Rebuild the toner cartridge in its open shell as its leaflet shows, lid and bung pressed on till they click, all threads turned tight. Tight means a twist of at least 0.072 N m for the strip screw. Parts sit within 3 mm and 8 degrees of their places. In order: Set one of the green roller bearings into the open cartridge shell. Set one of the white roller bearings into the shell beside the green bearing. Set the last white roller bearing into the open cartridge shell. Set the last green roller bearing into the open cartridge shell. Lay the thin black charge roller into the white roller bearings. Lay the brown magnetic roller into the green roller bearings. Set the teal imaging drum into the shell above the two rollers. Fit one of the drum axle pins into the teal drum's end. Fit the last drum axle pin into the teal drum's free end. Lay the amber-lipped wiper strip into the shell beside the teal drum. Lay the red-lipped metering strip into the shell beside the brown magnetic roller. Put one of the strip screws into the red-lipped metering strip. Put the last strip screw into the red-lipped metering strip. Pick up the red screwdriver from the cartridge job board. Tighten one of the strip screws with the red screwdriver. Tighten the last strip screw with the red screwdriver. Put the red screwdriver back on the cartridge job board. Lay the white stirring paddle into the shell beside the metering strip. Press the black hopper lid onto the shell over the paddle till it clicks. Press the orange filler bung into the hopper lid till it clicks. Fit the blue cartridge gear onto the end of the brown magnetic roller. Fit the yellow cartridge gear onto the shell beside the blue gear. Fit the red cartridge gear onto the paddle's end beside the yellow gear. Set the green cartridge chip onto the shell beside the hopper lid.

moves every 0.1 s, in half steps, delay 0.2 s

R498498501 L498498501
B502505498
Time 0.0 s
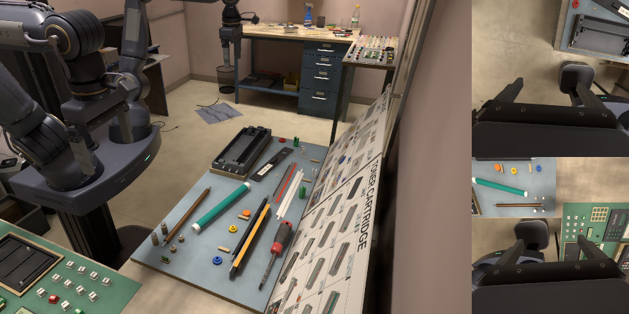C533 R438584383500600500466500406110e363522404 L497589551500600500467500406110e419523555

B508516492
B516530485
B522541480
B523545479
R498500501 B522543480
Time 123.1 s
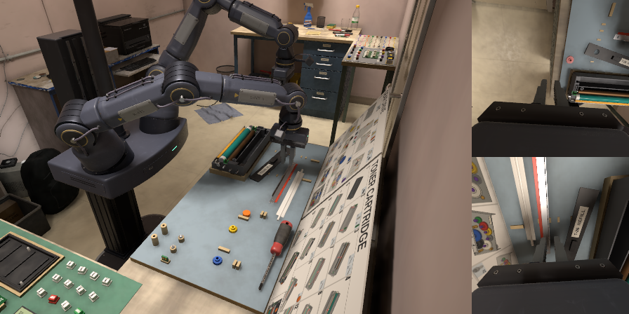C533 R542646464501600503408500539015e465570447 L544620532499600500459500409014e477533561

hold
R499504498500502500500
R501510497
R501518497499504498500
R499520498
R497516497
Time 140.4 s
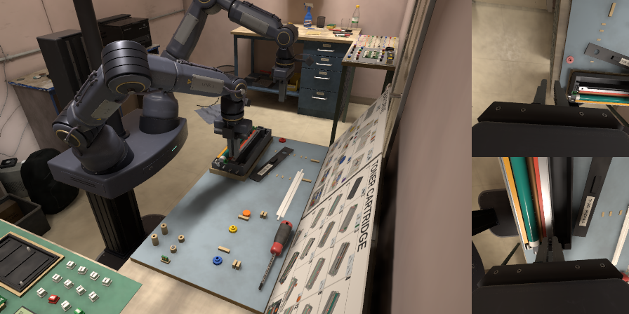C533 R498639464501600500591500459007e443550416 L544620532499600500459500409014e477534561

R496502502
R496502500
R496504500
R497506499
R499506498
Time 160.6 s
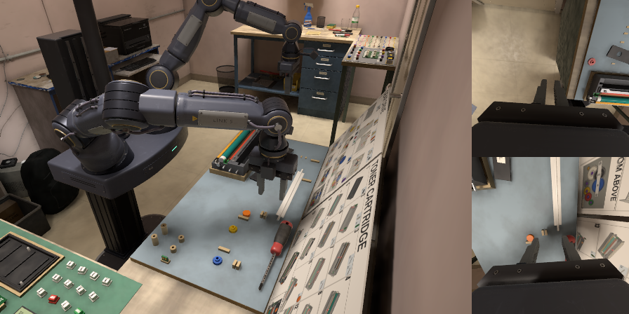C533 R524635403502600504591500459046e445569401 L552619549500600500459500409014e478536566

R502522420
R501524443
R501522471
R499518487
R499510498
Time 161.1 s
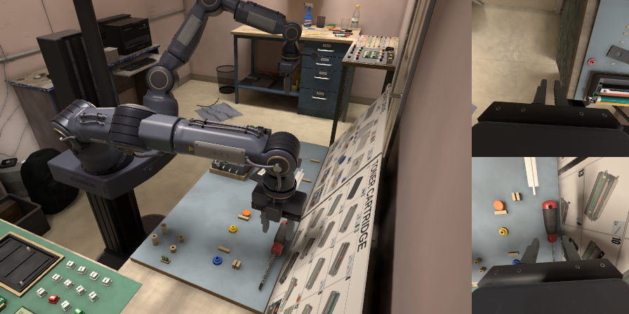C533 R525641380503600505591500458046e448579399 L552619549500600500459500409014e478536566

R498504501
hold
hold
hold
hold
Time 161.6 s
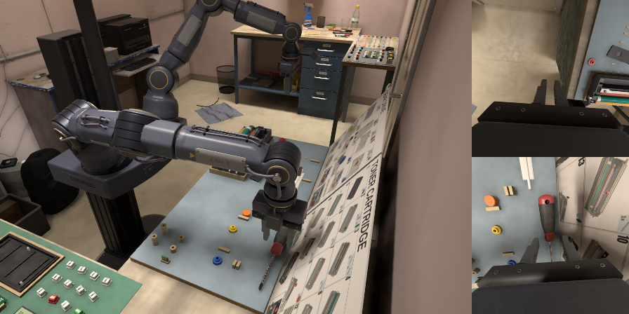C533 R525644379503600505591500458046e448580399 L552619549500600500459500409014e478536566

hold
R497500503
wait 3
R498508501
R497520503
R495534504e500522491
R495538502
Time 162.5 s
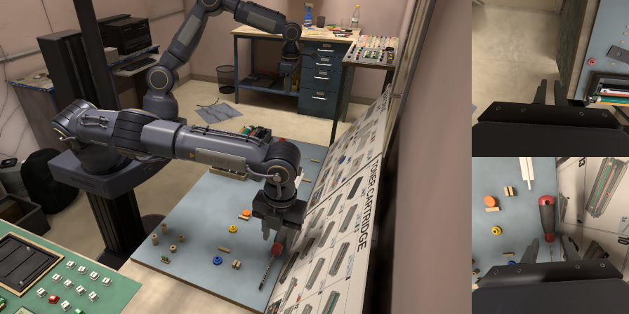C533 R525646380503600505591499458046e448580398 L552619549500600500459500409014e478536566

R496532502
R498518501
hold
hold
R498498501502500499460
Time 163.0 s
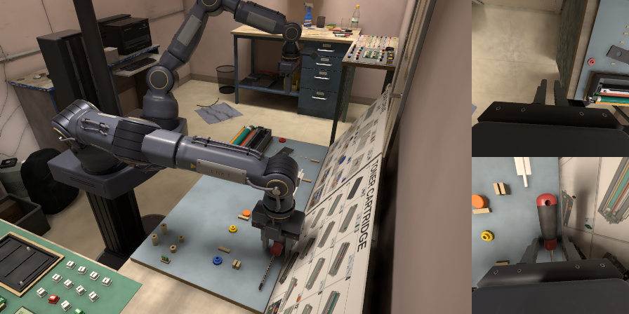C533 R525653380503600505591500458046e448584397 L552619549500600500459500409014e478536566

R498500501502500499460
R496500502500500500460
R496498502500500500460
hold
hold
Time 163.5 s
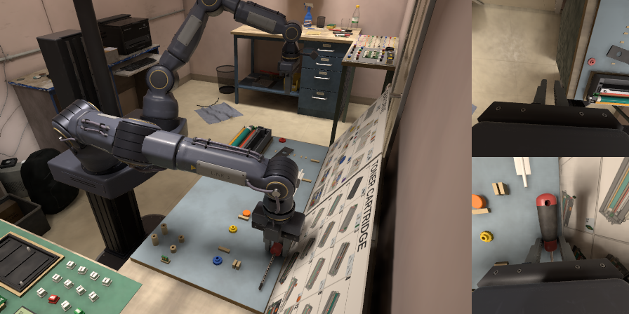C533 R525653380503600505591500458027e448584397 L552619549500600500459500409014e478536566

hold
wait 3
R498494501 L491492484496506502538
R498486501 L484482463493516503500
R495470509502500499500 L472466431486530504500
R493452523505500498500 L462452403478546505500
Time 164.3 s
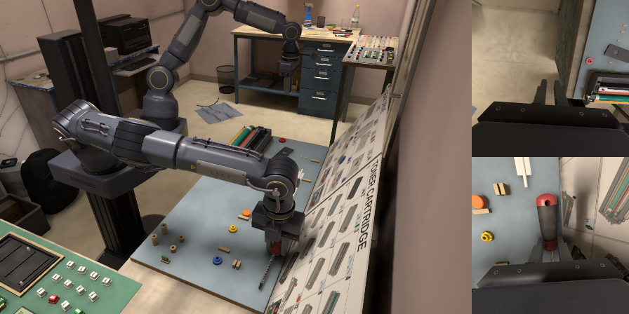C533 R525652380503600506591500458026e448583397 L550618546499600498454497411020e478536565

R489434549516500493500 L454442385471558504500
R486426576526500489500 L451438378466566502500e499500503
R479426601533498486500 L447432370460572498500
R477434617537498484500 L449432374456572495500
R476444624539500485500 L452436375451572489500
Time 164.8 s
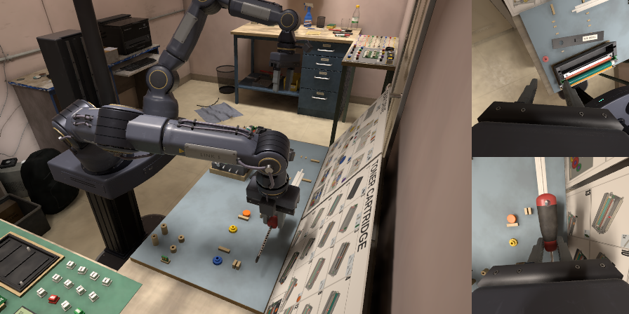C533 R522636396511597522591499459026e438572393 L538603515489596474416477452052e475534565

R475448631539500485500e453486473 L449438369446576482500
R475452631537500484500 L450446371444576477500
R474454629535500485500 L451458379442570473500
R476456624531498486500 L459482402453552477500
R478458610527498488500 L470506432469530483500
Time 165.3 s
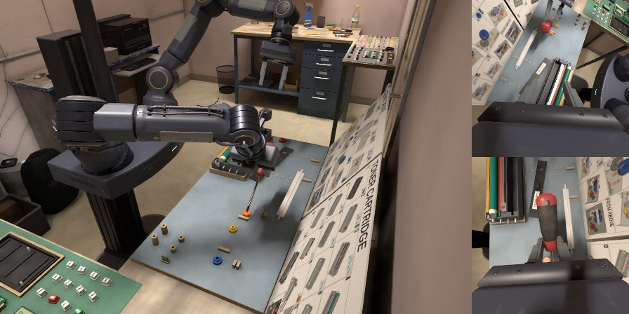C533 R516622433525580554591500459026e426566387 L524587479473576441406492532052e480537565

R481464587522500490500 L482516460485514491500
R484468568516500493500 L490516478
R490476546509500496500 L493510490
R493486529505500498500 L496506495
R495494513
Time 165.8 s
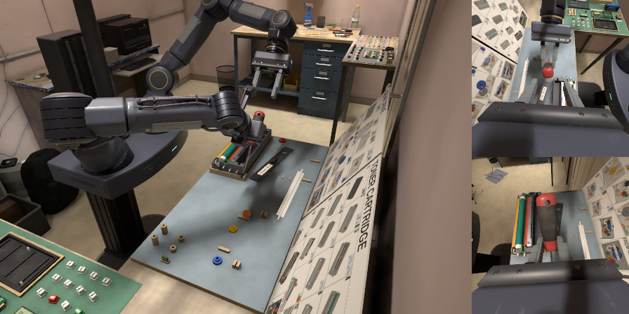C533 R513614452530570565591500459026e422564386 L520591471471572437409500542052e483540564

R497496503
hold
hold
hold
L494510492
L489522481
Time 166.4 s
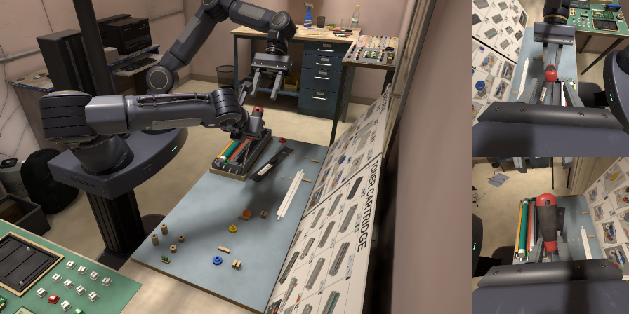C533 R512613453530569566591500459026e422564386 L520591470471572437409500541052e483540564

L482536469
L479544463
L478548460
L480546459
L482538464
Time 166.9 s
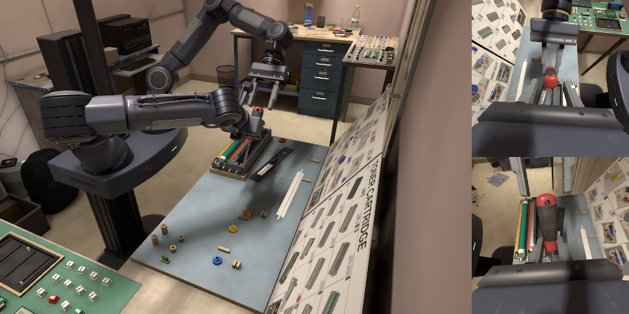C533 R512613453530569566591500459026e422564386 L516601462471572437409500541052e487542560

L486528473
L491518484
L493510490
hold
hold
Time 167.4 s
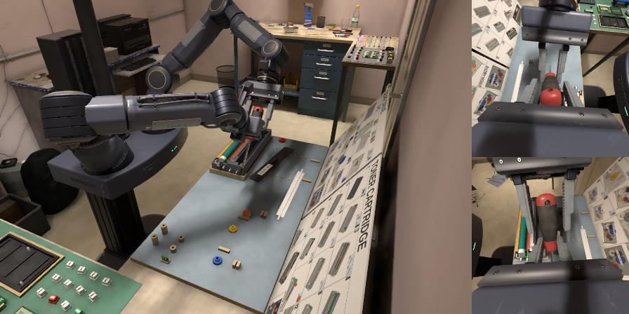C533 R512613453530569566591500459026e422564386 L514608455471572437409500541052e490544556

L498498501499498498460
L498498501499500498460
L499498503500500500460
L499500503
L498500501498500501463
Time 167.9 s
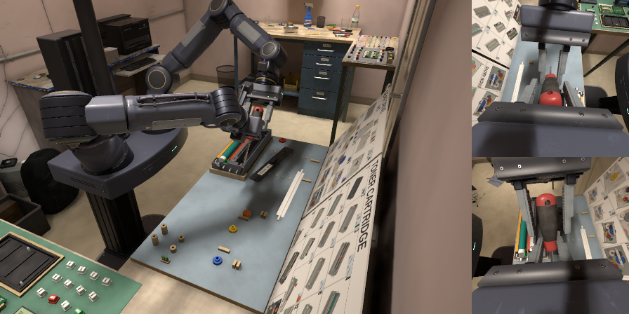C533 R512613453530569566591500459026e422564386 L513608455472572437409500541037e490544556

hold
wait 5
R498498501500500500514
hold
hold
hold
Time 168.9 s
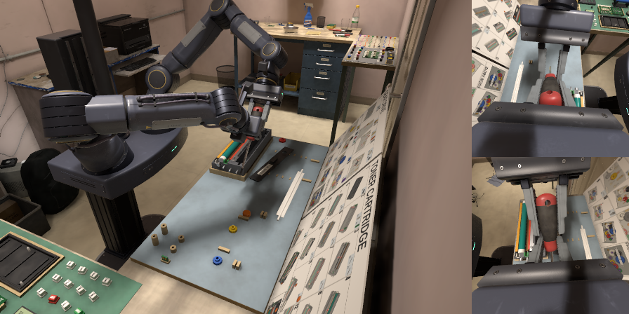C533 R513614453530569565591500459026e422563386 L513608455471571436409500541033e490545557

hold
hold
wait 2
R497496497
R494490492
R489476479
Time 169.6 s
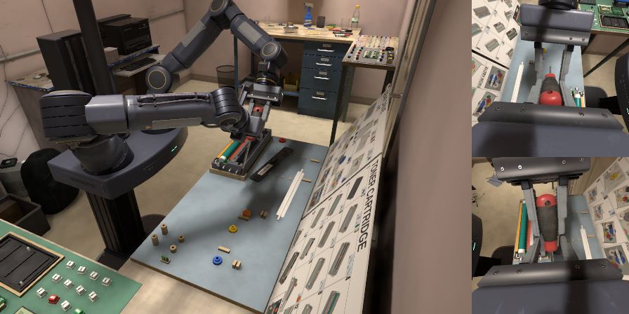C533 R512613453530569566591500459040e422563386 L513609455471571436409500541033e490545557

R480466465500502504500 L499498503502498499500
R467472436495520524500e463470501 L500496509504492505500
R454486406489540544500 L499496518510482513500
R445502391483558556500 L499494533520466526500
R441512386482566558500 L500490544529452535500
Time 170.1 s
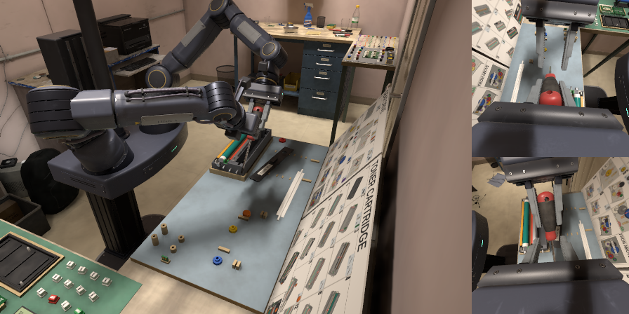C533 R507608442528574561586509450040e413556387 L514608456472572437407497537033e489543557

R440520384478572555500 L502488549535440539500
R440526378475576552500 L503488551538430542500
R437528377474576544500e482470523 L503486551536428543500
R436528375471576539500e486478517 L502486549536426541500
R437526377471574533500 L502488549537422539500
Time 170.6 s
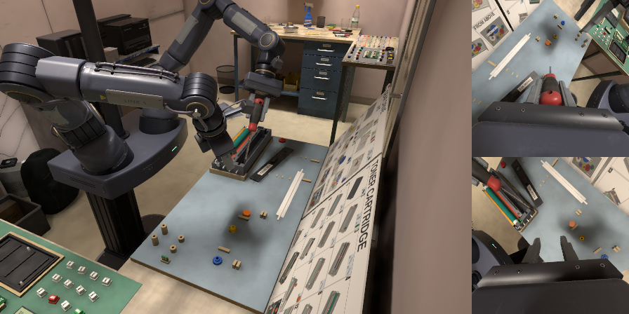C533 R491612410515594531527527408040e405542395 L514606468477581446410462481033e478534557

R444520392473562523500 L501488548535422535500
R451518408477550517500 L503488547532418534500
R462512429482536510500 L503488547532418532500
R477506453489522505500 L502490545531418530500
R486502473493512503500 L502490545531416526500
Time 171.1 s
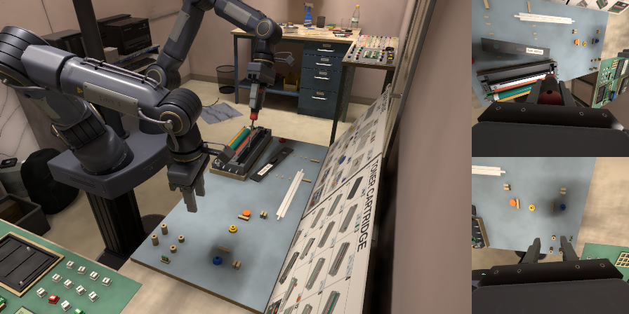C533 R476619381502600504467504406040e402539398 L516603481483590459465456417033e469528555

R493500490 L501490543529414522500
L501490543529412520500
R498498501500500500500 L501492541525412517500
L502492540524412516500
L502494540525412511500
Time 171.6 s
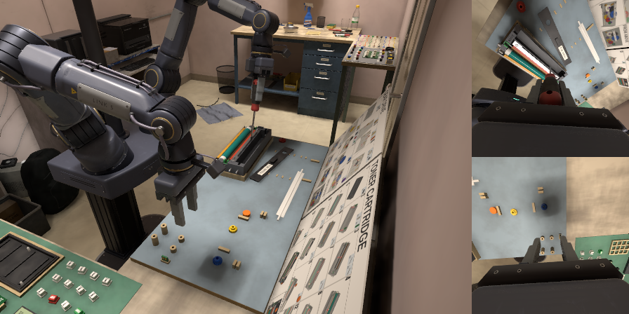C533 R474619376500600500459500409040e402538398 L517601493490596476553484416033e463525555

L504496538524410509500
L501498537520410506500
L502500534519410505500
L502506530518414501500
L501510526517420499500
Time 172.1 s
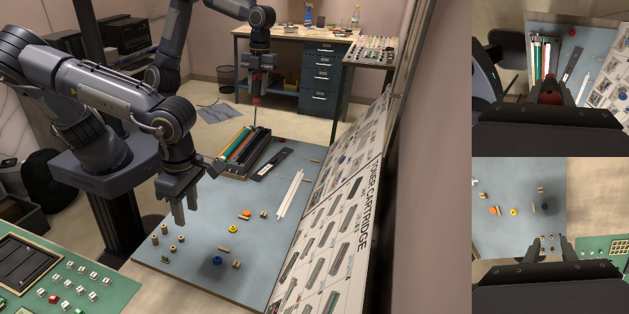C533 R474619376500600500459500409040e402539398 L518600502496599489596501474033e459523554

L500512520512442497500
L499512513507466497500
L499510507504484498500
L499506503
hold
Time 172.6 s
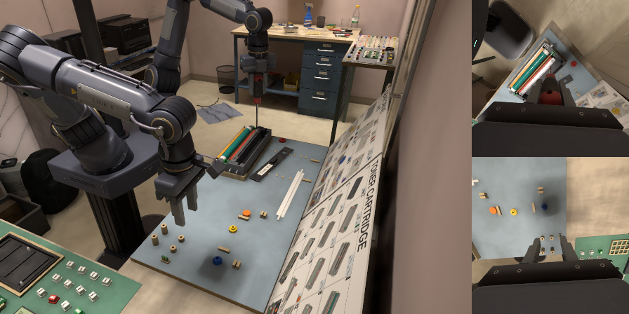C533 R474619376500600500459500409040e402539398 L519603508500600500596500527033e458522552

hold
hold
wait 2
L499500507498494501500
L499500512500488500500
L499502518500482500500
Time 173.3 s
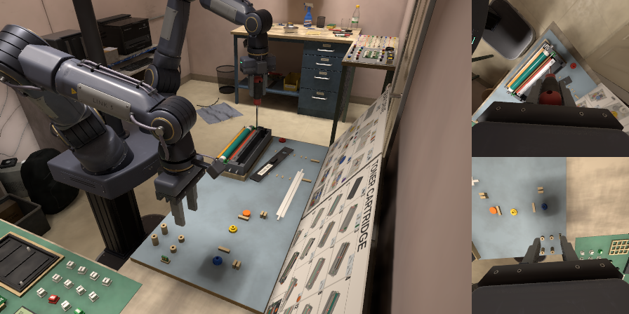C533 R474619376500600500459500409040e402538398 L519604508500600499596500530033e458522552

L499504518500482500500
L499506513500488500500
L499508507
L499510503
L499514503
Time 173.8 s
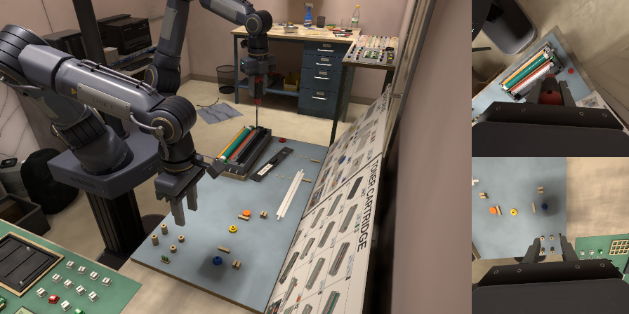C533 R474619376500600500459500409040e402538398 L519605511500600499591500540033e457522553

hold
L499516503
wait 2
L499510503500550500500
R499498503 L499506503500600500500
L499504503500620500500
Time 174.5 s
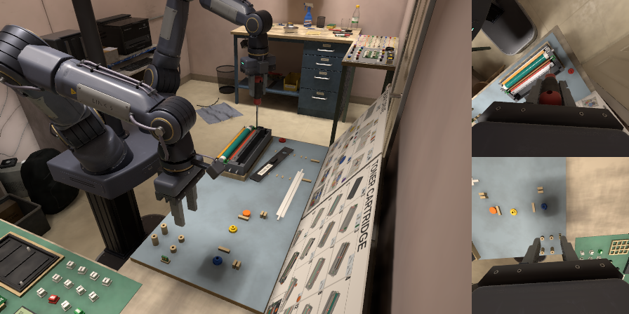C533 R474620376500600500459500409040e402539398 L519605511500600499596500528033e458522553

L499504503499620498500
L499504503499624498500
L499504503499626498500
L499504503499624498500
L498502501499620498500
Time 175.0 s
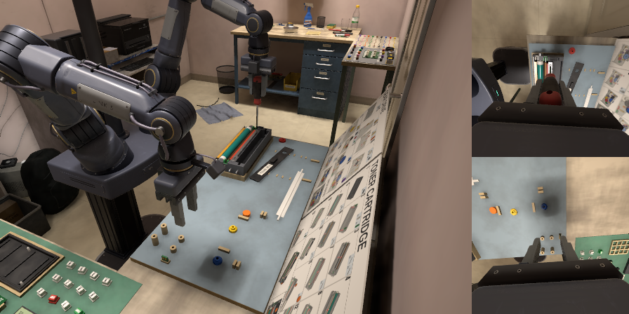C533 R474619376500600500459500409040e402539398 L519605511500600499575500434033e459523556

L499500498499622498500
L499500498500614500500
L500500500500572500500
L498498501
L498498501497504499500
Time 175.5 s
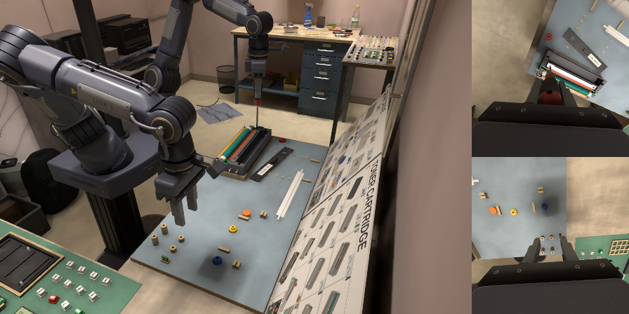C533 R474619376500600500459500409040e402539398 L519606511499600500480500402033e461524557

hold
hold
L497500499499546498500
L497502499497594499500
L500504500497616499500
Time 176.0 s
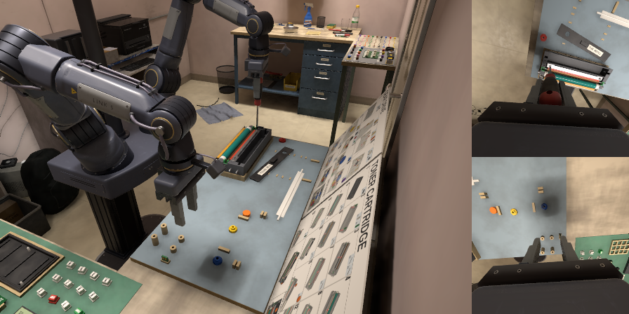C533 R474619376500600500459500409040e402538398 L519606511500600500463500407033e461524557

L500504500497614499500
L499504498497614499500
L499504498497614499500e511508515
L497504499497616499500
L497504499497616499500
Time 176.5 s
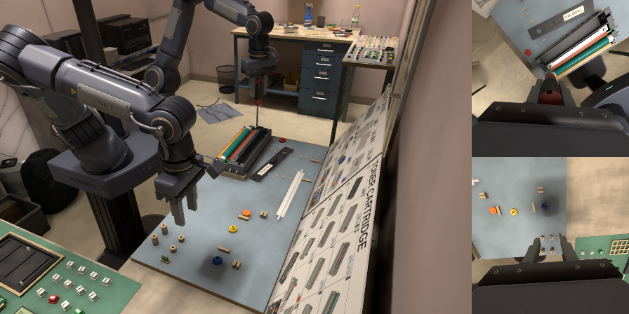C533 R474619376500600500459500409040e402539398 L519606511499600500403499477033e463525560

L497504499497618499500
L497504499497614499500
L498504501496614500500
L498504501496616500500
L497504499497616499500
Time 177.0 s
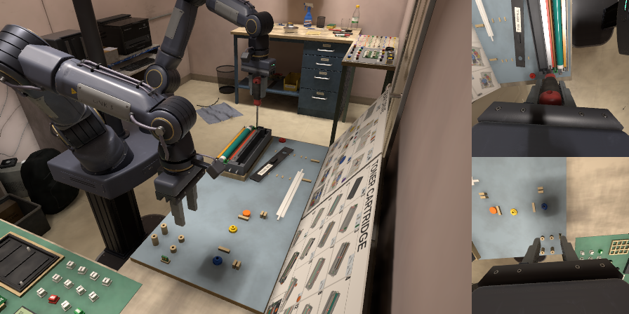C533 R474619376500600500459500409040e402539398 L519606511500600501433499574033e464527562

L497504499497606499500
L497504499497568499500
L497504499496524500500
hold
hold
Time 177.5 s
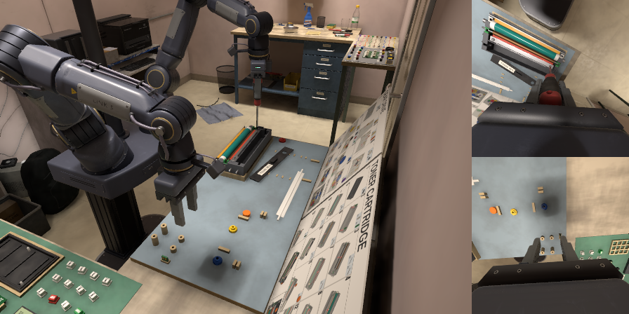C533 R474619376500600500459500409040e402539398 L519606511500600501511499599033e465528564

L498496501497450499500
L497492503498400501500
L497490503498378501500
L496494502500380500500
L498498501500378500500
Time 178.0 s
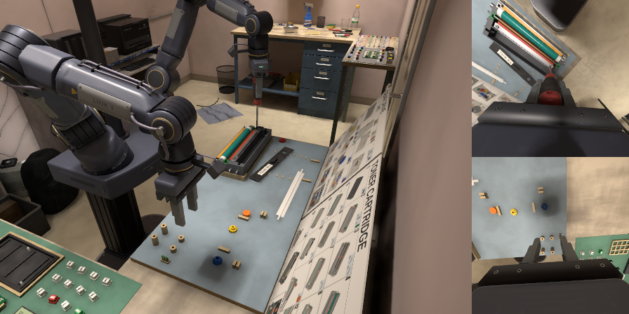C533 R474619376500600500459500409040e402539398 L519605511500600500465500594033e463527563

L498500501500380500500
L498498501501382502500
L498498501501378502500
L500498500500380500500
L498498501500378500500
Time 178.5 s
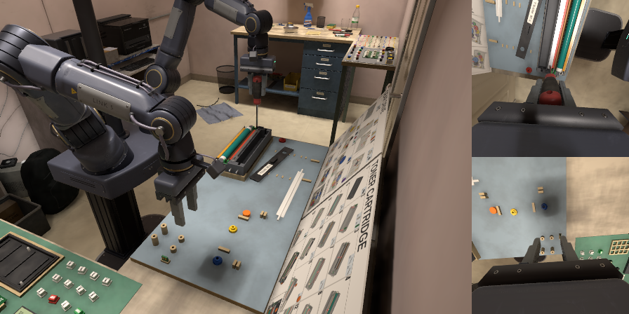C533 R474619376500600500459500409040e402538398 L519605511499600500400500509033e462525561

L498498501500380500500
L499500503501380502500
L499500503501380502500
L499498503500380500500
L498498501500380500500
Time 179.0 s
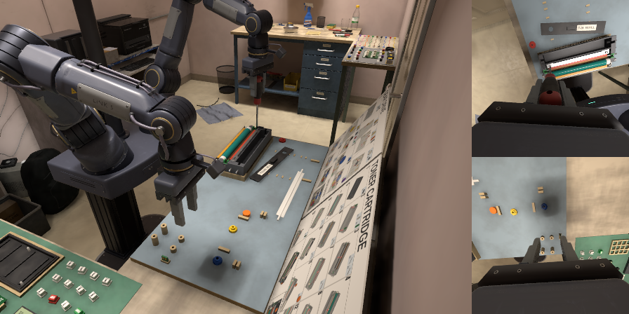C533 R474619376500600500459500409040e402538398 L519605511499600500449499414033e461524558

L499498503500378500500
L499498503500378500500
L498498501500380500500
L498498501500380500500
L499500503500382500500
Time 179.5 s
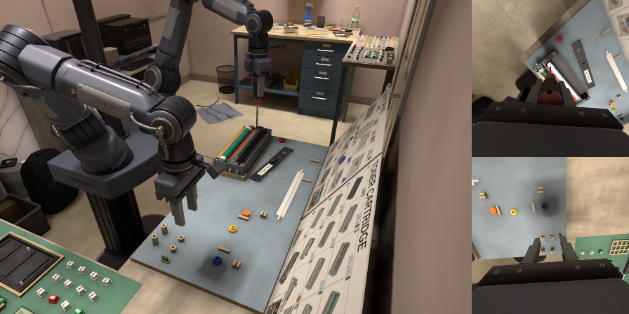C533 R474619376500600500459500409040e402538398 L519605511500600500556500417033e459523556

L499502503500380500500
L499504503500388500500
L498506501500430500500
L496506502500482500500
L498504501498546501500
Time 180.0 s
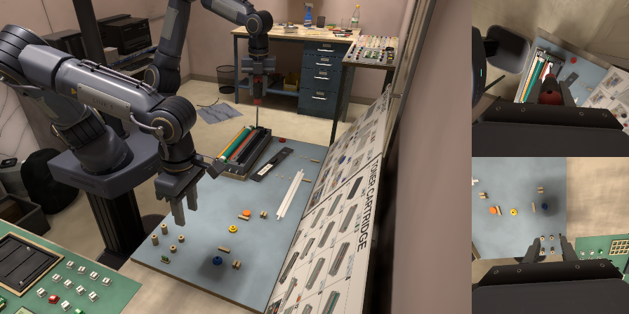C533 R474619376500600500459500409040e402538398 L519606511500600500600500507033e458522554

L498504501498594501500
L498502501498618501500
L498502501497622499500
L498502501498624501500
L497502499500622500500
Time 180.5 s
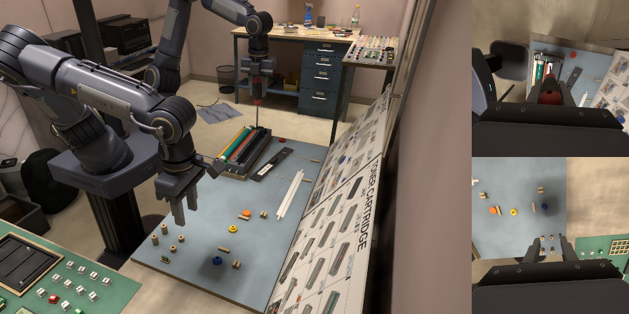C533 R474619376500600500459500409040e402539398 L519606511500600500578500437033e459523556

L497502499500622500500
L498502501497622499500
L498502501498622501500
L498502501498624501500
L496502502500624500500
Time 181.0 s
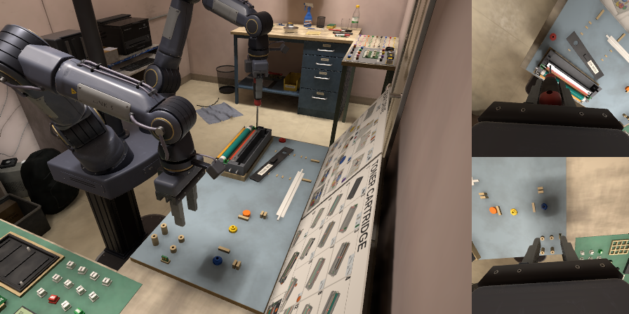C533 R474619376500600500459500409040e402539398 L519606511500600500477500403033e461524558

L496502502497624499500
L496502502497620499500
L498502501500624500500
L498502501500622500500
L498502501500622500500
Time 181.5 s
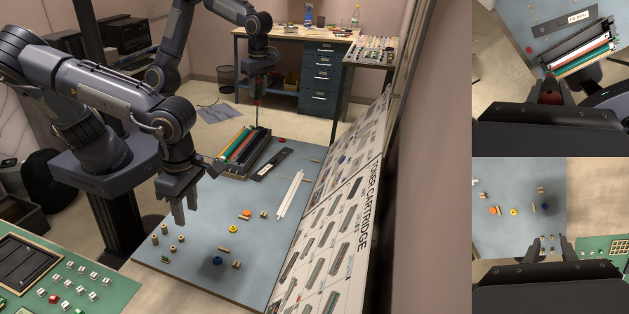C533 R474619376500600500459500409040e402539398 L519606511500600500405500468033e462525560

L496502502497624499500
L496502502497626499500e511508515
L498502501500624500500
L498502501500624500500
L499502503498622501500
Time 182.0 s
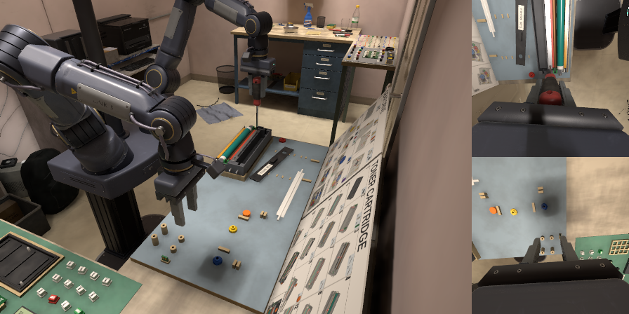C533 R474619376500600500459500409040e402538398 L519606511500600500430500571033e464526563

L499502503498616501500
L498502501498576501500
L498502501500528500500
hold
hold
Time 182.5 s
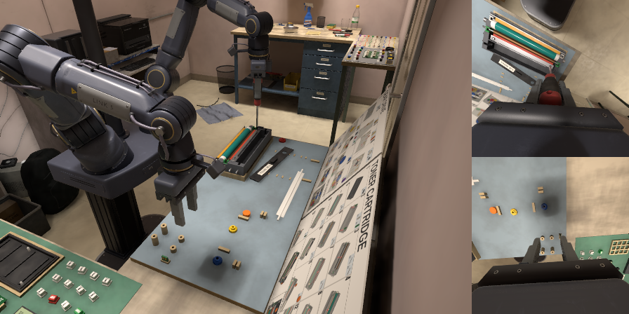C533 R474619376500600500459500409040e402538398 L519606511500600500510500600033e465528565

L498496501498452501500
L498492501498402501500
L496490502500384500500
L496494502500378500500
L498498501500382500500
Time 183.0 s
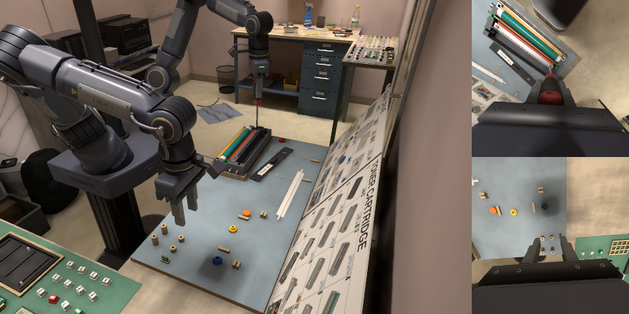C533 R474619376500600500459500409040e402538398 L519605511500600499464500593033e464527563

L500498500500378500500
L500498500501378502500
L498498501501380502500
L498498501500380500500
L498498501500380500500
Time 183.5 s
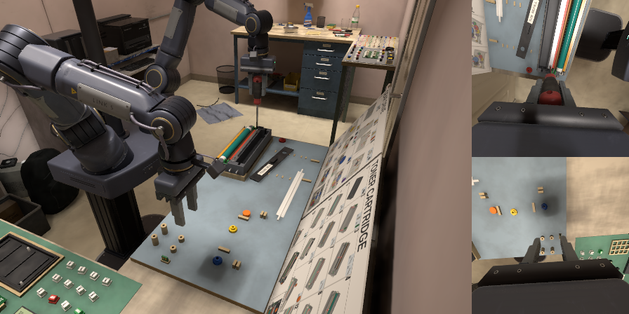C533 R474619376500600500459500409040e402538398 L519605511499600500400499497033e462525561

L498498501500382500500
L498498501501382502500
L499498503501380502500
L499500503500380500500
L499500503500378500500
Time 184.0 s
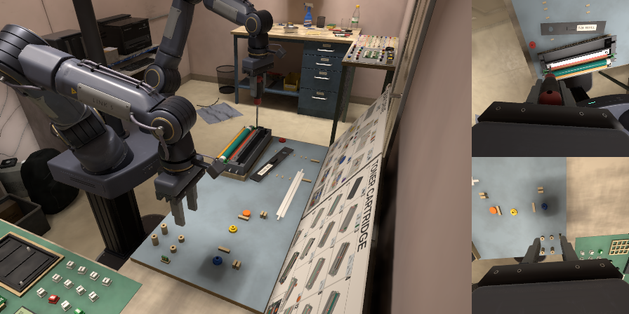C533 R474619376500600500459500409040e402538398 L519605511499600500449499414033e461524559

L499498503500378500500
L498498501500378500500
L498498501500380500500
L499498503500378500500
L499498503500380500500
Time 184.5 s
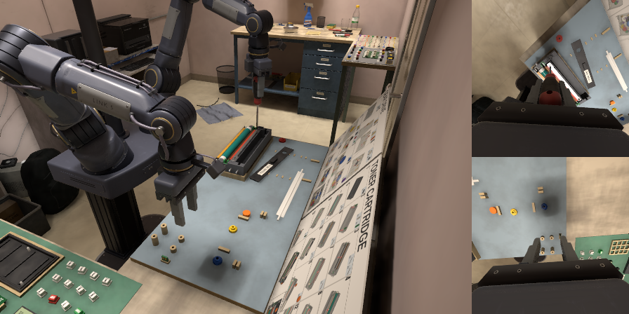C533 R474619376500600500459500409040e402538398 L519605511500600500565500424033e459523556

L498502501500380500500
L496504502500386500500
L497506503500428500500
L499506503500482500500
L498504501500546500500
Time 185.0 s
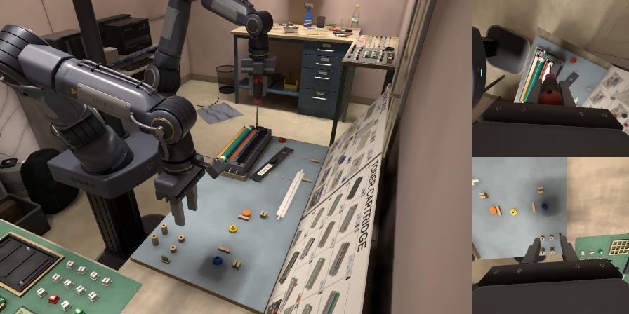C533 R474619376500600500459500409040e402538398 L519606511500600500599500510033e458522554

L498502501500594500500
L498502501498618501500
L498502501498622501500
L498502501498622501500
L498502501498624501500
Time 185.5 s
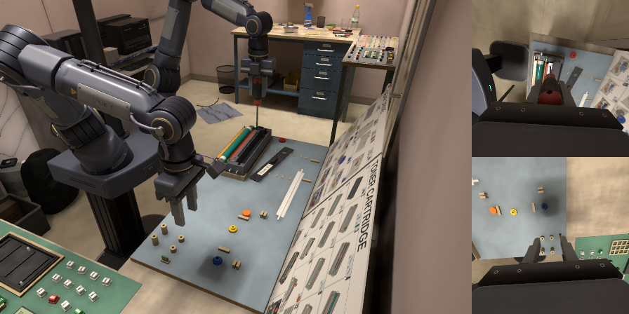C533 R474619376500600500459500409040e402538398 L519606511500600500585500447033e459523556

L497502499498626501500
L497502499499626498500
L496502500497622499500
L498502501498624501500
L498502501498626501500
